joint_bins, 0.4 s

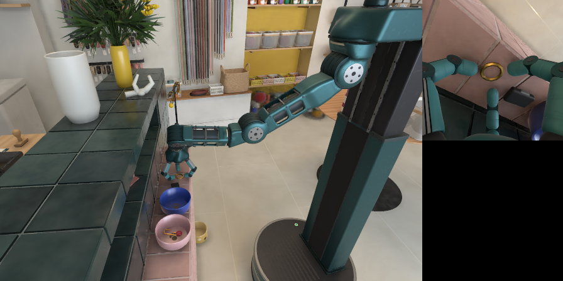R joints 8 50 46 -40 -90 -98, 620 -142 8, 0 0 -100, 3 100 0, 46, tips 0 -32 137, 27 16 137, -27 15 137. Torso joints 638. Camera 686 635 642, -22 -83 -52, -97 26 0

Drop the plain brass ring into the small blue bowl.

128 129 117 128 136 134 56 128 134 128 122 125 128 134 125 128 128
